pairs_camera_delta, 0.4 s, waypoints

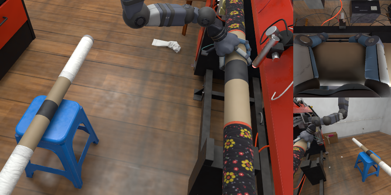R 381 -146 1063, 66 59 47, 65 -76 3, 81, tips 0 -56 146, 39 -6 143, -6 41 143, -42 3 143. Base. Camera 1658, 5 -65 -76

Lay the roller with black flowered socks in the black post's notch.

position x=+3 y=-6 z=-10 rotation rx=-3.0 ry=-0.8 rz=+0.5 grip=-15 thumb thumb_x=-1 thumb_y=+26 thumb_z=-4 index index_x=-24 index_y=+21 index_z=-7 middle middle_x=+22 middle_y=-26 middle_z=-7 ring ring_x=+27 ring_y=-26 ring_z=-9 | base forward=+0 left=+0 turn_left=+0.0
